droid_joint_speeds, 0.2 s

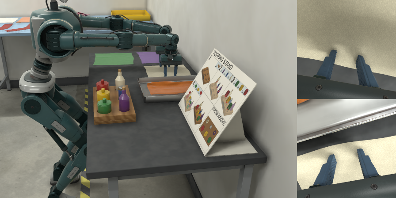R joints 89 7 -101 40 -82 82 -55, 622 -106 813, 0 1 -100, -100 6 0, 43. L joints 86 1 -93 27 91 -85 -66, 634 97 813, 0 0 -100, -100 5 0, 40. Torso joints 294. Base. Camera 221 -1770 1448, 15 90 -41, 99 -16 1

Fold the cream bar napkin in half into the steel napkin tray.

[0.00, 0.00, 0.00, 0.00, 0.00, 0.00, 0.00, 0.65, 0.00, 0.00, 0.00, -0.01, 0.00, 0.00, 0.00, 0.65, 0.000, 0.000, 0.000, 0.00]
